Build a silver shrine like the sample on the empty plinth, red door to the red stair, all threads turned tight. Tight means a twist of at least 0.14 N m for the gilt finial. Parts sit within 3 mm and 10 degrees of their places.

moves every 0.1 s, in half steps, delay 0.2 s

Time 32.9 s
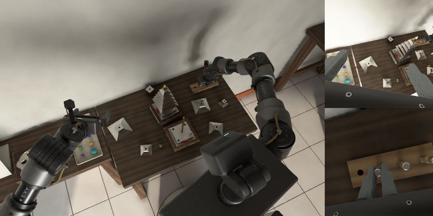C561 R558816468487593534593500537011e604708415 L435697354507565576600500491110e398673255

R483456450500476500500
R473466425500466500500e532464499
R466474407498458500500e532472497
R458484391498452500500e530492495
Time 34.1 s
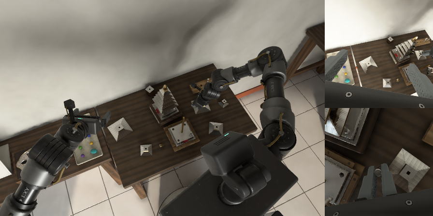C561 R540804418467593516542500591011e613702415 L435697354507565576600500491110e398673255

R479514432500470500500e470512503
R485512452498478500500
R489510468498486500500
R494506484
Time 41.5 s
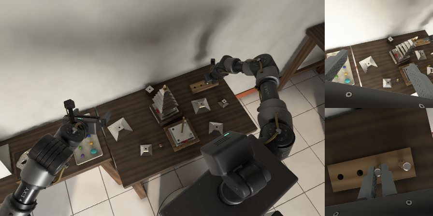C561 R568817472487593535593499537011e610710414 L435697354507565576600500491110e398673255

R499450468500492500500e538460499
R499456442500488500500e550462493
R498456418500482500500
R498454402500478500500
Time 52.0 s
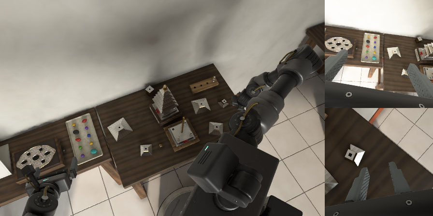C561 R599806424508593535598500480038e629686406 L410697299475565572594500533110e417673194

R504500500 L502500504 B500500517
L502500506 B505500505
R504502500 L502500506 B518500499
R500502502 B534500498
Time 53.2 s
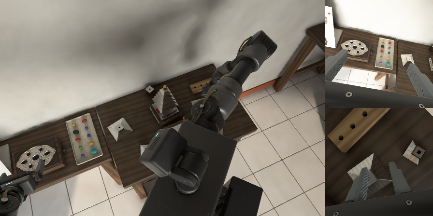C561 R567807437506593535599499485038e598686420 L385698302472566570593500537110e399673196

hold
hold
hold
hold
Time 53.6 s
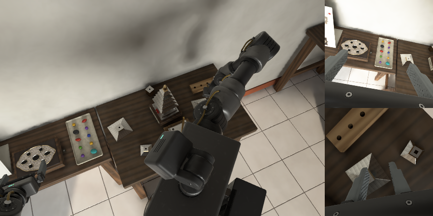C561 R567807436505593535599500486038e598686420 L385697301471565570593500538110e399673196

hold
hold
hold
B500500498
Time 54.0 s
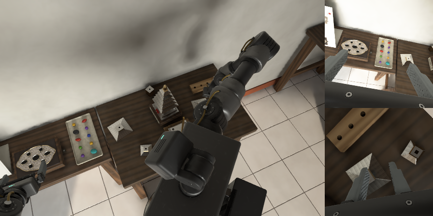C561 R568807436505593535599500486038e598686420 L387697300471565570593500538110e399673196

B500500487
B500500469
R506500500 L504498502 B500500451
L504498506 B500500441
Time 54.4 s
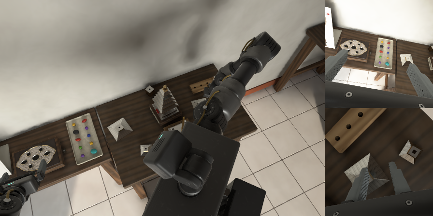C561 R573806434507593535598500482038e604686417 L387697305474565571594500534110e396673201

R504502500 L502500506 B500500439
B500500446
B500500460
R498498498 B500500478
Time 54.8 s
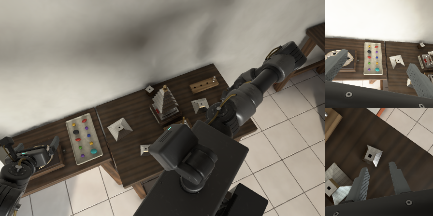C561 R597807426512593533595500468038e621686407 L393697328485565574598500520110e387672219

R496498500 L496500494
R494498502
hold
hold
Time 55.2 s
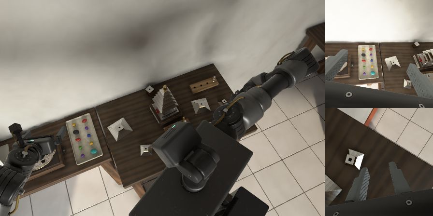C561 R605807422514593533593500462038e631686399 L396697334489565575599500514110e383673230

hold
hold
hold
hold
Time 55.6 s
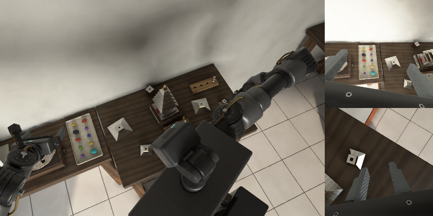C561 R605807423514593533593500462038e631686399 L396697334489565575599500514110e383673230

R494496510
R488494524
R477490544
R469486561
R456482583500502500500
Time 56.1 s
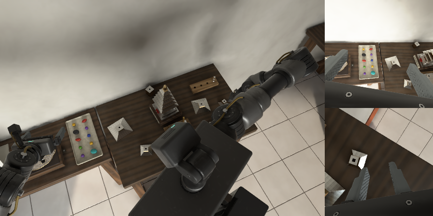C561 R603806425514593533593500462038e629686401 L396697334489565575599500515110e383673230

R448484597
R442490609
R440498615
R440510613
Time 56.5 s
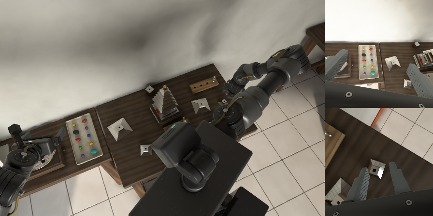C561 R596803440513594533592500462038e625688406 L396697334489565575599500515110e383673230

R444518605500502500500
R452520587
R463516571
R475512548
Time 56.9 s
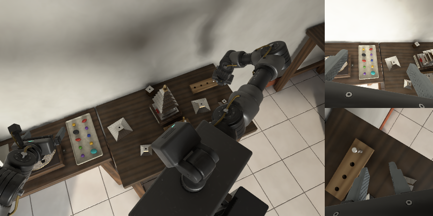C561 R583805464514594532592500461038e609697419 L396697334489565575599500515110e383673230

R483508532
R492504516
hold
hold
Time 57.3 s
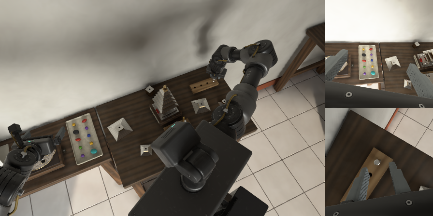C561 R578807473514594532592500461038e604699422 L396697334489565575599500515110e383673230

hold
R504508504500500500488
R506518510
R506526510
R504530508
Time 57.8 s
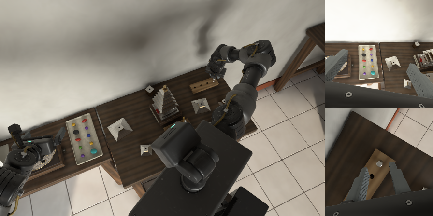C561 R578808474514594532592500461038e602701423 L396697334489565575599500514110e383673230

R502532504e480510510
R502532500
R500526500
R500524498
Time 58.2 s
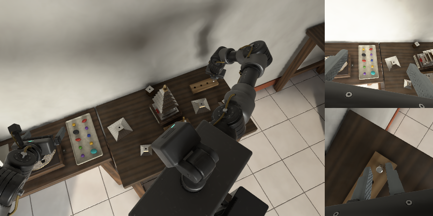C561 R579815476514594532592500461026e598703425 L396697334489565575599500515110e383673230

R500514500
hold
hold
hold
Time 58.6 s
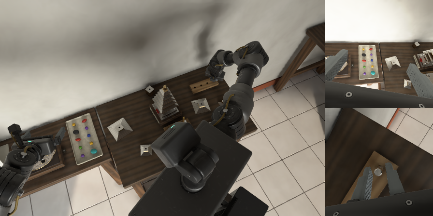C561 R579819476514594532592500461026e597705425 L396697334489565575599500515110e383673230

R500500500500500500475
R500500500
hold
hold
hold
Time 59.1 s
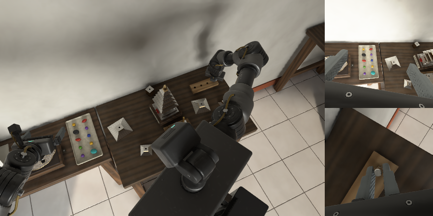C561 R579819476514594532592500461011e597705425 L396697334489565575599500514110e383673230

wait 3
R500488500
R500474500
R498460496
R490452490
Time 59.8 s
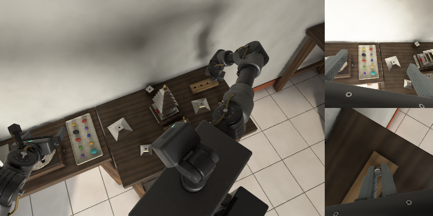C561 R579817476514594532592500461010e597705425 L396697334489565575599500514110e383673230

R474452477500502500500
R459456461
R439458445500504500500
R429456433
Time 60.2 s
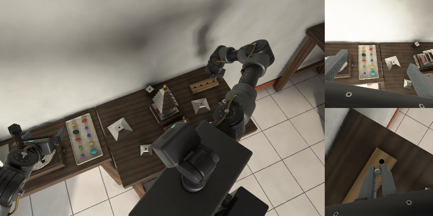C561 R574807472514594532592500460010e602700423 L396697334489565575599500515110e383673230

R419452424500504500500
R416450422500504500500
R416448420498504498500
R416450418498504498500e431498531
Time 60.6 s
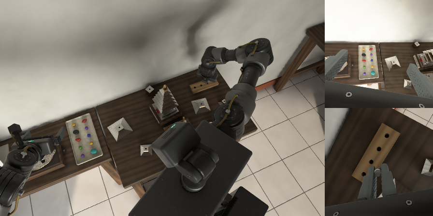C561 R561799459514593533591501458010e601699424 L396697334489565575599500515110e383673230

R416454416498504498500e413488536
R416456414498506500500e395472538
R418456408e369452535
R422456406500504498500e347432529 Le500500498
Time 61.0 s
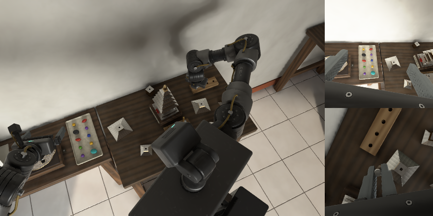C561 R543788441515594532590501455010e584696431 L396697334489565575599500515110e383673230

R426460405500504498500e330420517
R428462405498506498500e314412494
R428460403498506498500e307408472
R430460403e323430456
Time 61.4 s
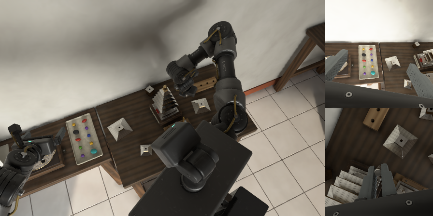C561 R527780422515594532588501453010e551682435 L396697334489565575599500515110e383672230

R428462401498504498500e337446443
R428470399498506500500e341446425
R434496401498508500500e348472415
R446528405498508498500
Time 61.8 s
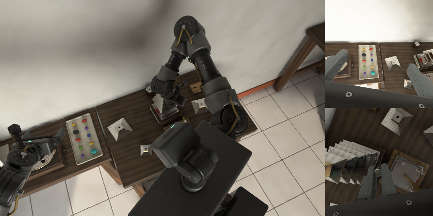C561 R515773406517593531587501451010e526672428 L396697334489565575599500515110e383672230

R469572429498508498500
R495604458498510500500
R514614480500508502500
R520608490500508502500
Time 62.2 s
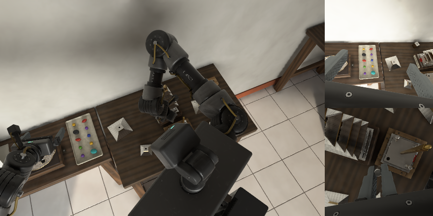C561 R505781389520593530584500446010e499673414 L395697334489565575599500515110e383672230

R520590492
R514570492500504500500
R508550492500504500500
R504532496
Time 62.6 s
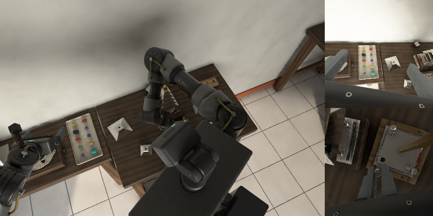C561 R509803387521593529581500442010e496699413 L396697335489565575599500514110e383672230

R502516498
hold
hold
R500498500
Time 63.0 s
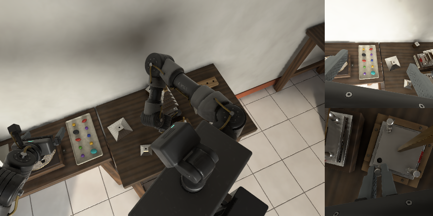C561 R510808386521593528581500441010e496703412 L396697334489565575599500514110e383672230

hold
R502502504
R508506510
R512512514500500502500
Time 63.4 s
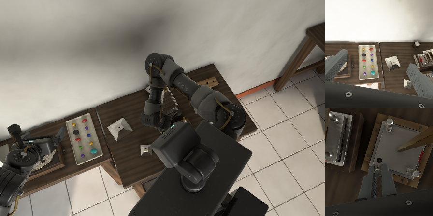C561 R510808386521593529581500441010e496703412 L396697334489565575599500515110e383672230

R512514516
R510514512
R506514506
R502514500
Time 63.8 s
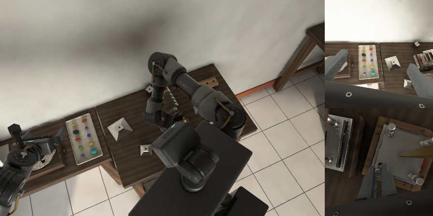C561 R512810389520594529581501441010e500705415 L396697334489565575599500514110e383672230

R500514500
R500512500
R500512500
R500510500
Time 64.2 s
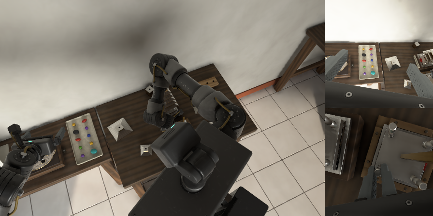C561 R512813390520594529581500441010e500707415 L396697334489565575599500515110e383672230

hold
hold
R500502500500500500516
hold
hold
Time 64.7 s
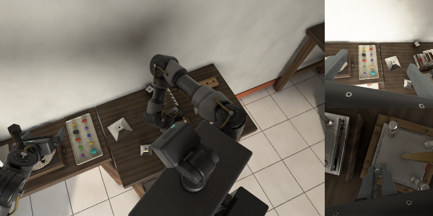C561 R512814390520594529581500441010e500709415 L396697334489565575599500514110e383672230

hold
hold
hold
R498488496500500500540
R494474492
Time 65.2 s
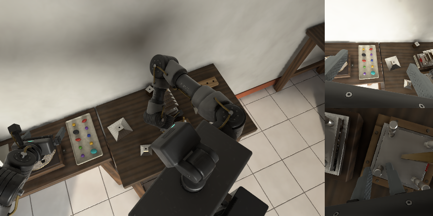C561 R512815390521594529581500441026e501709415 L396697334489565575599500514110e383672230

R488456488
R482448484
R456452483
R428466487500502498500
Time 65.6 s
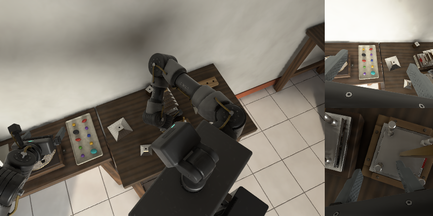C561 R511808388520594529581501441066e498703414 L396697334489565575599500515110e383672230

R400478492502504498500
R384482502502504498500
R380486524502504498500e467470469 Le500500500
R387488550502504498500e478474480
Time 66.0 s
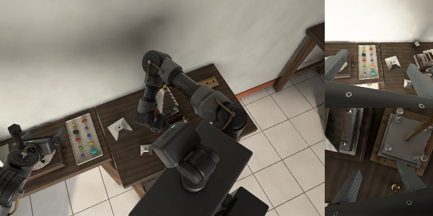C561 R495802386522593529580500440066e490696408 L396697334489565575599500515110e383672230

R406494578502504500500e494482496
R424496601502504500500e506490506
R438498615502504500500e508496510
R442500619502504500500e504504504 Le500500498
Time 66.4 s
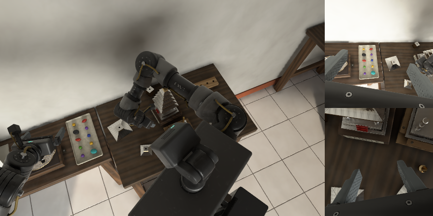C561 R476800394524593529578500438066e487693405 L396697334489565575599500515110e383673230

R448504619e506522506
R460508623504502500500e504536504
R486518624504504500500e512550510
R514528624504504498500e522558514
